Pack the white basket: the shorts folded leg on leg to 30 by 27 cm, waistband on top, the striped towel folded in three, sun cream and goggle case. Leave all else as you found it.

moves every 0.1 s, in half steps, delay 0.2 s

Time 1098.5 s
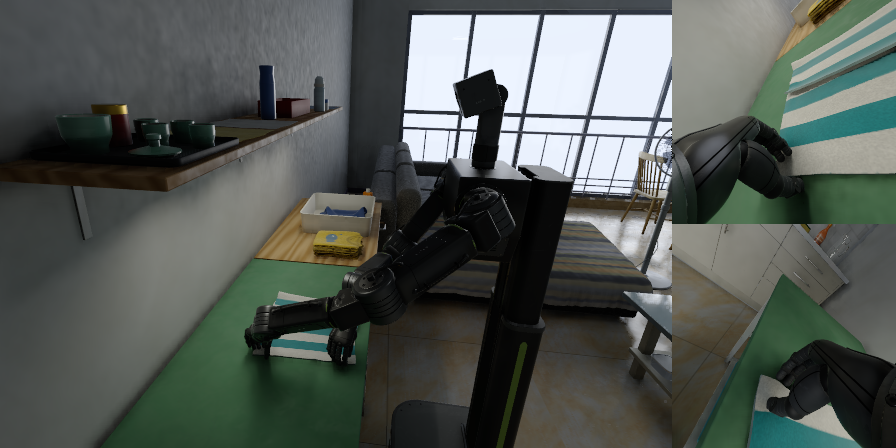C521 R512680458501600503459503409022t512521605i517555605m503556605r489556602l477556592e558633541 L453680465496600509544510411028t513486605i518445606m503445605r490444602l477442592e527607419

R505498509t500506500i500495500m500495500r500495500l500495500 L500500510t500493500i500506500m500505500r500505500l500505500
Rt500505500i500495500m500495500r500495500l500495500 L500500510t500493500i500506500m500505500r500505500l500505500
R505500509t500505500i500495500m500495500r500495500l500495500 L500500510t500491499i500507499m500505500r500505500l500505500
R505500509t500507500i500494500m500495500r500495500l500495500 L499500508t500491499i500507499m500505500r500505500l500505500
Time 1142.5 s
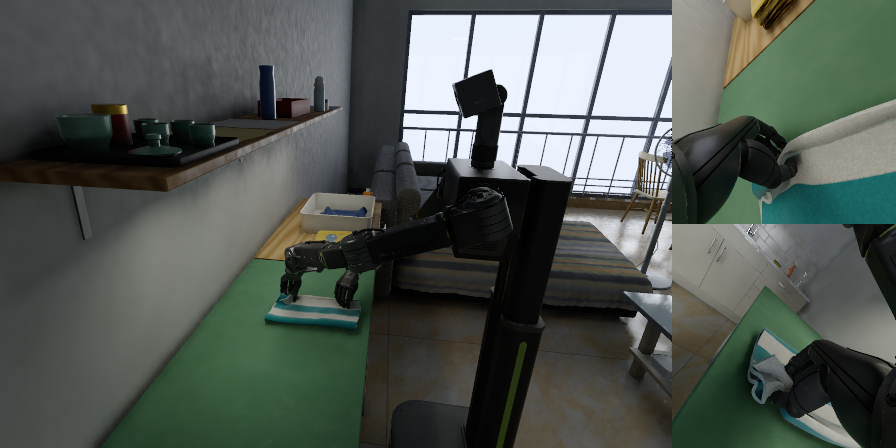C521 R514679521489597476461474412006t512528603i517546605m503546606r489542602l476542592e586635595 L468679530494597475527478406005t515466603i517442605m503454608r489448602l476426592e520603467

Lt504464475i500511497r500504500l500501500
Rt507542473i497473486m501482491r502492496 Li500512496
hold
Rt507543473 Lt503465474r500502499
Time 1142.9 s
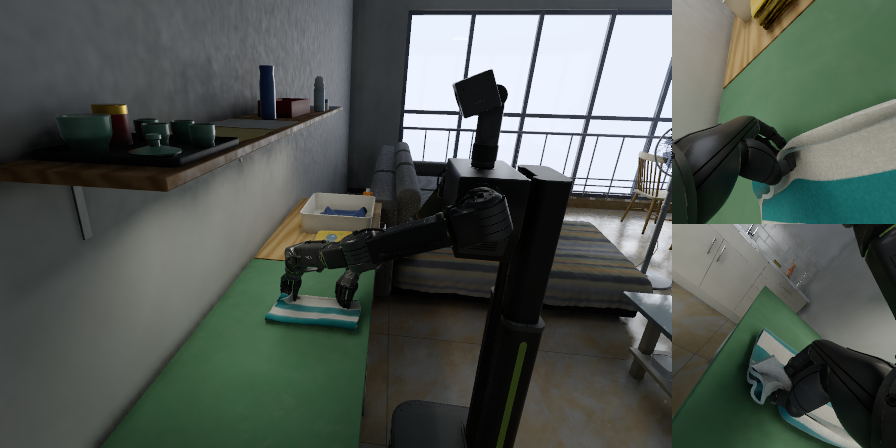C521 R514679521489596476461474412005t512527604i518545605m503546606r489540603l477540592e586635595 L468678530494597475527478406002t516461602i517441605m502453609r489452603l477428592e520603467

Rt507544472i497473485m501483491 Ll500501500
R503504500m501483491
R503498498t507545472 L502498496501498502500
R502492493m502483490 L501490492504498502500
R500480487i497473484m502482490 L498478484507498502500
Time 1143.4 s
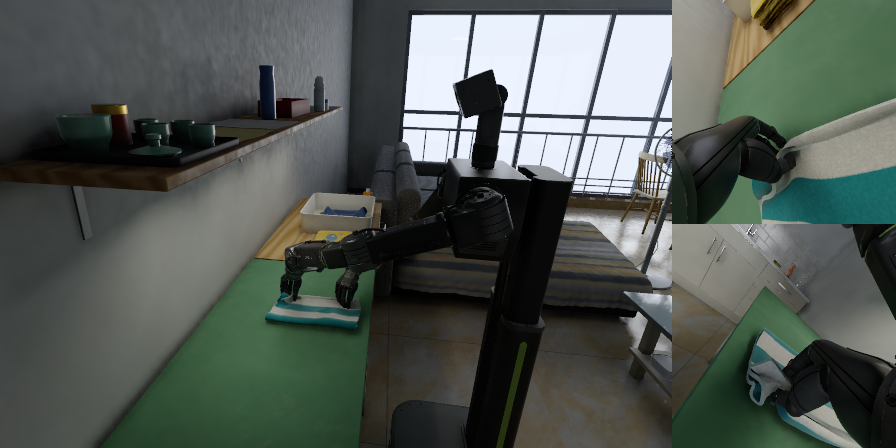C521 R514678521489596476461474412005t513526604i518544606m503544607r489537602l477539592e586635595 L468678530494597475527478406001t516460602i518441605m502453609r489454602l477430592e520603467

R500468480t507546471 L498468478510500503500i499514496
R499456473 L496456470512500503500
R497450467i497472484r502497498 L496450465512500503500
R496448462 L495446461514498502500m503523487
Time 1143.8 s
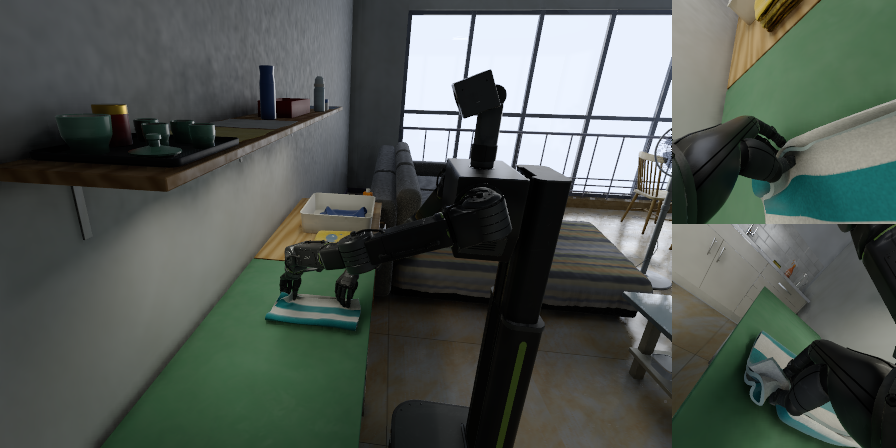C521 R514676520489597476461474412004t513526605i518544606m503543607r489536601l477539592e585635595 L467676528493597478527480406000t517459602i518440605m502453609r489454602l476430592e518602462

R496448460502500499500 L494446457514498502500
R497450457m503482490 L493446455514498502500
R497450457504500499500 L493448455512498503500
R497448457504500499500t507547470e461496477 L494446457511498501500
